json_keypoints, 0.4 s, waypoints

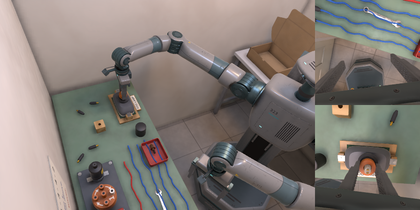R 439 -735 114, 0 0 -100, -49 -87 0, 42. L 588 -118 164, 0 0 -100, 0 -100 0, 128. Base. Camera 1034 -97 1096, -53 -36 -77, -64 76 9
{"right": {"points": [439.6, -734.7, 234.2, 454.7, -707.4, 114.3, 424.0, -761.6, 114.2]}, "left": {"points": [588.7, -118.4, 284.1, 588.6, -192.2, 164.0, 588.3, -44.2, 164.2]}, "base": [0.0, 0.0, 0.000]}

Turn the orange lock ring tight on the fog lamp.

{"right": {"points": [439.7, -735.1, 234.2, 463.6, -725.1, 114.1, 415.0, -744.4, 114.2]}, "left": {"points": [588.9, -118.2, 284.0, 588.8, -192.2, 164.0, 588.5, -44.2, 164.1]}, "base": [0.0, 0.2, 0.000]}
